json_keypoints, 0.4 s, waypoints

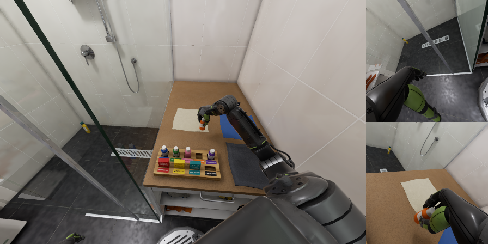R 508 -374 952, 7 3 -100, 100 -4 7, 26, tips 15 26 124, 21 65 125, 4 68 126, -12 61 122, -28 63 109. L 281 320 724, -17 1 -98, -98 0 17, 96, tips 15 12 123, 21 -106 124, 4 -106 125, -13 -107 122, -28 -104 102. Base. Head -27 42. Camera 95 -38 1421, 66 -34 -67, -45 -89 0
{"right": {"points": [499.4, -377.1, 1072.1, 485.6, -372.8, 950.8, 531.0, -374.8, 954.1], "thumb": [15.2, 25.6, 124.4], "index": [21.4, 64.8, 125.4], "middle": [4.1, 67.5, 125.7], "ring": [-12.5, 60.8, 121.8], "little": [-27.7, 62.8, 109.4]}, "left": {"points": [301.7, 319.8, 842.1, 223.8, 320.4, 733.9, 338.1, 320.4, 713.9], "thumb": [15.0, 12.0, 123.1], "index": [21.1, -105.7, 124.2], "middle": [4.0, -106.2, 125.3], "ring": [-12.6, -106.9, 121.5], "little": [-28.2, -104.4, 102.2]}, "base": [0.0, 0.0, 0.000], "head": [-0.471, 0.732]}

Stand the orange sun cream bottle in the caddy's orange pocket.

{"right": {"points": [384.9, -288.0, 1059.3, 378.1, -283.7, 938.6, 408.8, -282.2, 940.9], "thumb": [16.2, 36.6, 121.4], "index": [21.0, 60.3, 124.2], "middle": [3.7, 62.3, 123.9], "ring": [-12.5, 60.3, 121.8], "little": [-27.6, 62.8, 109.4]}, "left": {"points": [301.2, 320.0, 842.2, 223.4, 320.5, 734.0, 337.6, 320.5, 714.0]}, "base": [0.1, 0.0, 0.000], "head": [-0.474, 0.730]}
